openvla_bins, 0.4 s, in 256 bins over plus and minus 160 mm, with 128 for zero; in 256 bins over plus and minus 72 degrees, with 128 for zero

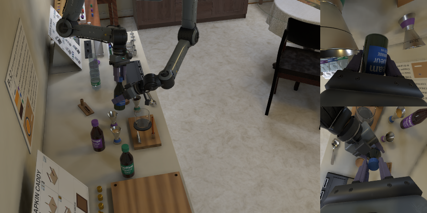R -202 -141 1867, -3 94 35, -67 24 -70, 31. L -219 -38 1911, -83 39 39, -27 33 -91, 60. Base. Camera 1251, -3 -78 -62

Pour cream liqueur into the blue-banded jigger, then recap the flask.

128 128 128 128 128 128 54 128 128 128 128 128 128 246 128 128 128
